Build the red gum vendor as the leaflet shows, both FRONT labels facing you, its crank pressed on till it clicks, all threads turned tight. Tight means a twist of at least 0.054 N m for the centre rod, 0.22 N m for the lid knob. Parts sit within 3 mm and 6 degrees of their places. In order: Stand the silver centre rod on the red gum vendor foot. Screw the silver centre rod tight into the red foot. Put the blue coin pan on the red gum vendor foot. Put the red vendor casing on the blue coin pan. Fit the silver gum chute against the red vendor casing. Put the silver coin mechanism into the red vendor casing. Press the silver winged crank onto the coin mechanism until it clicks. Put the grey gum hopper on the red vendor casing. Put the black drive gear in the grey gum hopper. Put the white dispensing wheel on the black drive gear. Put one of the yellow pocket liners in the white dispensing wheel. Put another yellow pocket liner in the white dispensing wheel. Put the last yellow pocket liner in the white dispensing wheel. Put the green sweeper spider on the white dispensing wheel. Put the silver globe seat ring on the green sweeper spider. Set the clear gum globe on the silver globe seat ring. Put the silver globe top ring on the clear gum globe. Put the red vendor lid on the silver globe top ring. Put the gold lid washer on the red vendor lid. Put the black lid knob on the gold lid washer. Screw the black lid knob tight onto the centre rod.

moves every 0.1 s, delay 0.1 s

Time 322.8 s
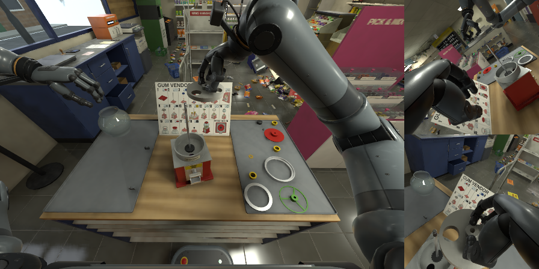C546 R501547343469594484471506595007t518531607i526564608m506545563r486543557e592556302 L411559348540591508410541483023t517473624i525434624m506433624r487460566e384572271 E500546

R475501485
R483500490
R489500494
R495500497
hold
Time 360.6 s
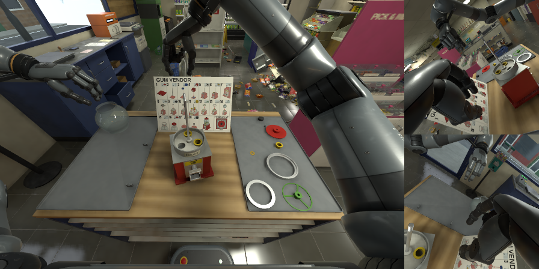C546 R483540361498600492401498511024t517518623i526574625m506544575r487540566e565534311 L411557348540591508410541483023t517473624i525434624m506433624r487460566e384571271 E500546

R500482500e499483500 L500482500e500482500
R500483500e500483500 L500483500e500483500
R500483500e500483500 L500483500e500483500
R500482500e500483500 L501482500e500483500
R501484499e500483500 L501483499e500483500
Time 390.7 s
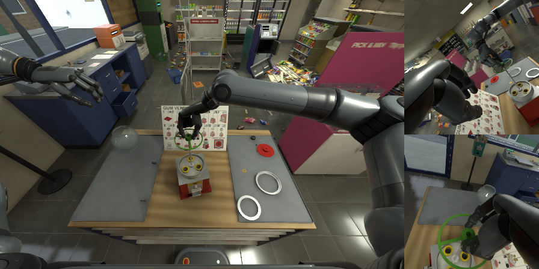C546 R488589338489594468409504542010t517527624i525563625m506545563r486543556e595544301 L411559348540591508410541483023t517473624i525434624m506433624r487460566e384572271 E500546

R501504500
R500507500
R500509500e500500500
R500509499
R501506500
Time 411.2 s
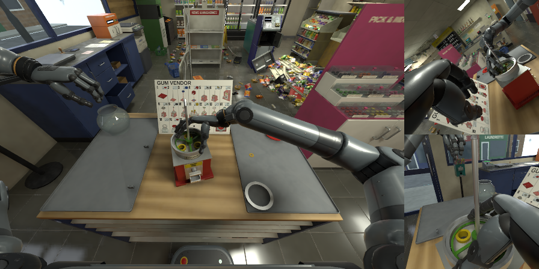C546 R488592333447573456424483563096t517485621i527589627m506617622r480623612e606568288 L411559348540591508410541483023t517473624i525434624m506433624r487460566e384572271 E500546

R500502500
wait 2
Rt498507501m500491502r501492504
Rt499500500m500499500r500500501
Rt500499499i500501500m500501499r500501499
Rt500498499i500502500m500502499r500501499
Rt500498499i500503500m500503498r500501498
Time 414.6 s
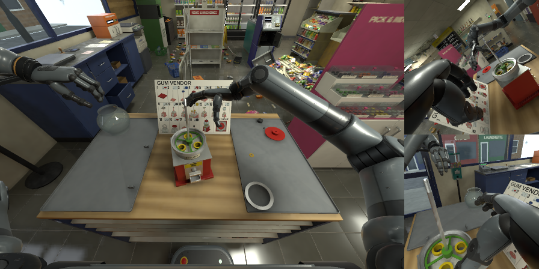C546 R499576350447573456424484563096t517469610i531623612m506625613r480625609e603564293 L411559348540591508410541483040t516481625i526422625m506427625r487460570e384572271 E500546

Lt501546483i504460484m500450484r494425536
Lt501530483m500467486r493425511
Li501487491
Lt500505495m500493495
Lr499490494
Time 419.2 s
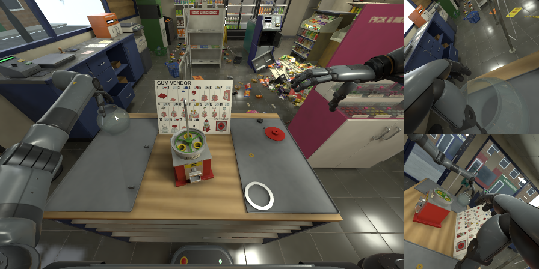C546 R591558347460591509410459518096t517469610i531623612m506625613r480625609e625554260 L374604403503600501524500403096t517520618i530387619m506386621r481386617e399569292 E500546

L500501500
L500500500
hold
hold
Lt500497502i500503502m500503502r500502501
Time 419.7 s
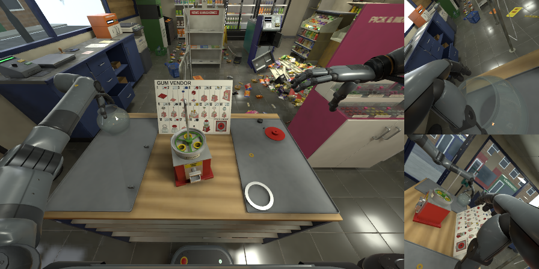C546 R591558347460591509410459518096t517469610i531623612m506625613r480625609e625554260 L374605402503600501524500403096t517520618i530387619m506386621r481386617e399570292 E500546

Lt500495503i499505503m500505503r500504503
Lt500494503i499505503m500505503
Lt500494503i499506503m500506502r500504503
Lt500494502i499505502m500506501r501506502
Lt500495502i499505502m500505501r501507501
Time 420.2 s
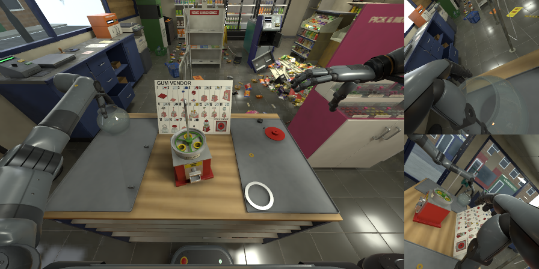C546 R591558347460591509410459518096t517469610i531623612m506625613r480625609e625554260 L374605402503600501524500403096t517514621i529393623m506392624r482391620e399570292 E500546

Lt500495501i500504501m500505500r501506500
Lt500498501i500498499m500505500r500505500
Lt500502499m500505500r500505500
Lt500490503i499509503m500503501r500505500
Lt500474504i499519504m500507501
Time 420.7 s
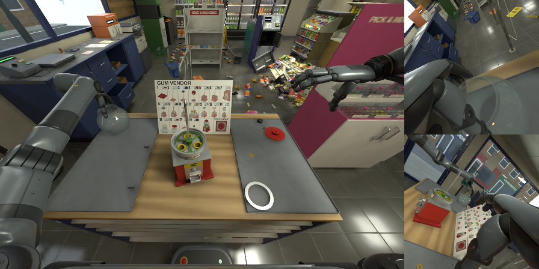C546 R591558347460591509410459518096t517469610i531623612m506625613r480625609e625554260 L374605402503600501524500403096t517512622i529394623m506398624r483400621e399570292 E500546

Lt501461503i498525504m500511501
Li498522504
Lt502460502i498526502m500515500r500504500
Li498526502
Lm500516500
hold
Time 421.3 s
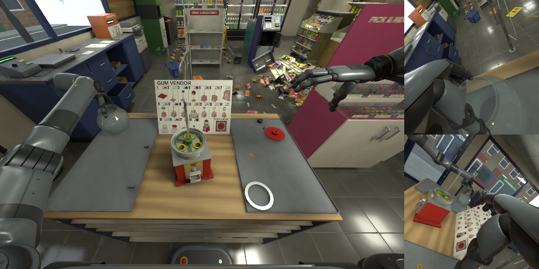C546 R591558347460591509410459518096t517469610i531623612m506625613r480625609e625554260 L374605402503600501525500403093t516508623i529399625m506398625r483406621e399569292 E500546

L500499500
L500495500
L499489501t504460502i498524502m500515500
L500482501
L501479499
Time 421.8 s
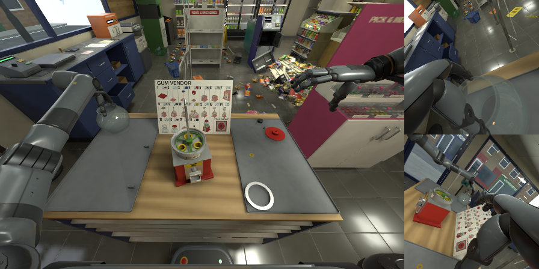C546 R591558347460591509410459518096t517469610i531623612m506625613r480625609e626554260 L374602403503600501524500403093t515508623i529399624m506399625r483406621e399569292 E500546

L501484499t505460502i498524502
hold
hold
hold
R500499500e501496498 L500498500
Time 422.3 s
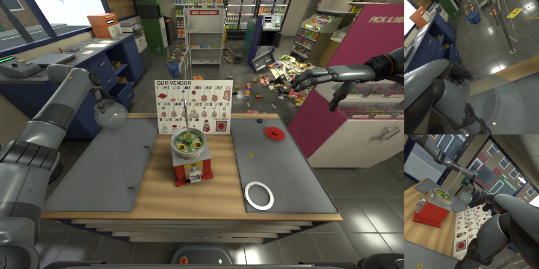C546 R591558347460591509410459518096t517469610i531623612m506625613r480625609e625554260 L374598402503600501524500403093t517508623i529399624m506399624r483406621e399567293 E500546

R500494499e500492499 L500493499e499492500
R501488499e500488500 L501487499e498485499
R500483499e500483500 L500481499e499481500
R500479499e500479500 L500478499e500479501
R500474499e500476500 L500473500e500476501
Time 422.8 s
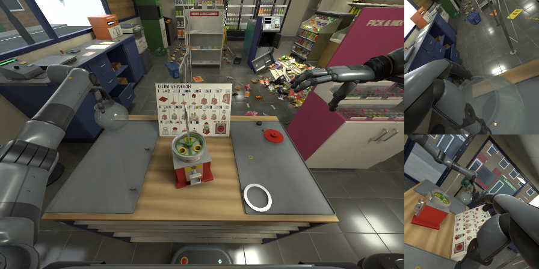C546 R591558347460591509410459518096t517469610i531623612m506625613r480625609e625555260 L374598402503600501524500403093t517508623i529399624m506399624r483406621e398567292 E500546

R501474499e500477501 L500473500e500476501
R500476499e500479501 L501475499e500477501
R500477500e500479501 L501476499e500478500
R500478500e500478500 L500476499e500477500
R500478499e500477500 L500477500e500477500
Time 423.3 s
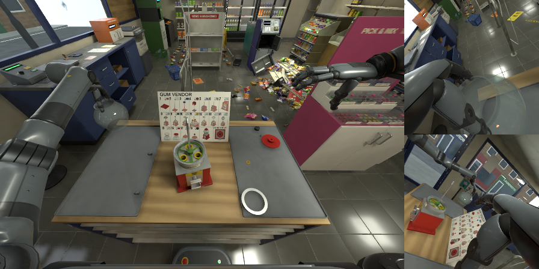C546 R591557347460591509410459518096t517469610i531623612m506625613r480625609e625554260 L374596402503600501524500403093t517508623i529399624m506399624r483406621e398567293 E500546

R500479499e500478499 L500478500e500477501
R501478499e500478500 L501477500e500477501
R501478500e500478500 L501477499e500478500
R500478500e500478500 L500477499e500478500
R500478499e500478500 L500477499e500478500
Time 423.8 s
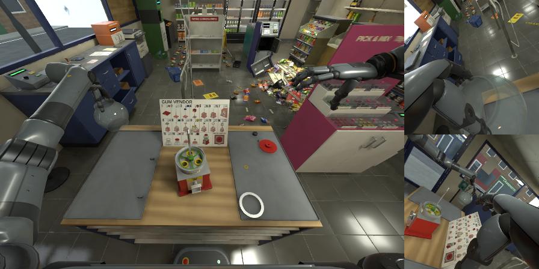C546 R591557347460591509410459518096t517469610i531623612m506625613r480625609e625554260 L374596402503600501524500403093t517508623i529399624m506399624r483406621e398567292 E500546

R500477499e500478500 L500476500e500477501
R500479499e500479500 L500478500e500479501
R500482499e500482500 L500481499e500481500
R501485500e500482499 L500484499e500482499
R501490500e500485498 L501489500e500486500
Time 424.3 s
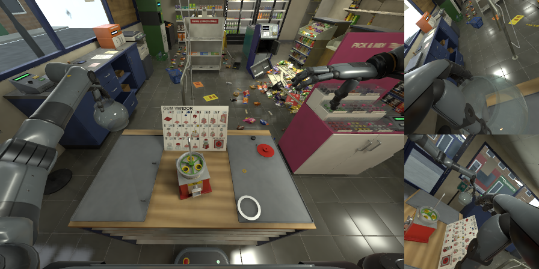C546 R591557347460591509410459518096t517469610i531623612m506625613r480625609e625554260 L374597402503600501524500403093t517508623i529399624m506399624r483406621e398566293 E500546

hold
R500499499 L500499499
hold
hold
hold
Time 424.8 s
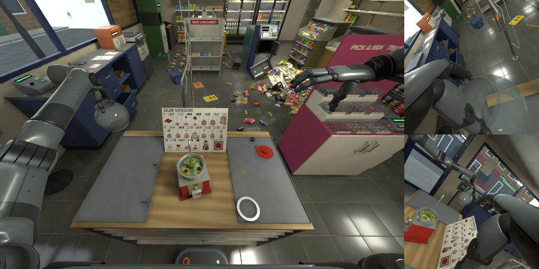C546 R591558347460591509410459518096t517469610i531623612m506625613r480625609e626553259 L374598402503600501524500403093t517508623i529399624m506399624r483406621e398566292 E500546

L503496495500501500500
L506495489500502500500
L511493480500505500500
L515489471500508500500
L520487462500510499500
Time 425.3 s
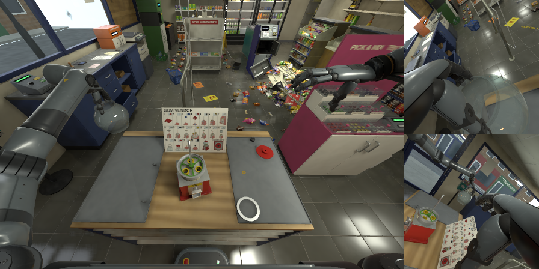C546 R591558347460591509410459518096t517469610i531623612m506625613r480625609e625553259 L378596396503600501519500402093t517508623i529399624m506399624r483406621e394568287 E500546

L524485457500511499500
L527484455499513500500
L528483456499514500500
L530483460499514499500
L532482463499515499500
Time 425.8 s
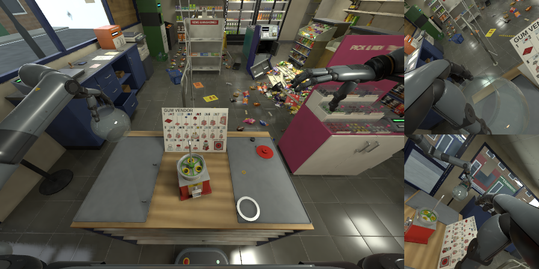C546 R591558347460591509410459518096t517469610i531623612m506625613r480625609e626553260 L392588373502600501496501400093t517508623i529399624m506399624r483406621e381571267 E500546

L533481466499516499500
L535480470499517499500
L538479473499518500500
L538478476499518500500
L538478477500518499500t504461502i499524502m499515500
